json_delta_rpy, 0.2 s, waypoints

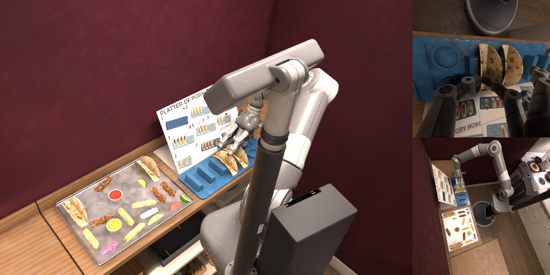R 537 -251 960, -8 32 -95, -22 92 33, 0, tips 0 -13 176, 30 105 171, 0 10 179, -30 105 171. Base. Camera -422 524 2083, 63 -39 -67, -48 -87 5

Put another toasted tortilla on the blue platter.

{"arm": {"position": {"x": 0.0, "y": 0.2, "z": 0.0}, "grip": 0.03, "thumb": {"thumb_x": 0.0, "thumb_y": -3.6, "thumb_z": -0.5}, "index": {"index_x": 0.0, "index_y": -0.4, "index_z": 0.4}, "middle": {"middle_x": 0.0, "middle_y": 3.6, "middle_z": -0.5}, "ring": {"ring_x": 0.0, "ring_y": -0.4, "ring_z": 0.4}}, "base": {"forward": 0.2, "left": 0.0, "turn_left": 0.0}}
